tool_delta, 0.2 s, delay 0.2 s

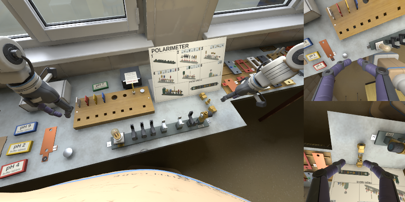R 370 509 361, -8 97 24, -95 0 -31, 44, tips 0 -31 146, 0 30 146. L -306 397 214, 0 100 -2, 100 0 -9, 14, tips 0 16 146, 0 -15 147. Base. Head 5 56. Camera 645, 0 83 56, 100 0 0

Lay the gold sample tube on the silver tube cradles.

R453530554500500499501t500500500i500500500 L501499500500500500501t500500500i500500500 B500500500
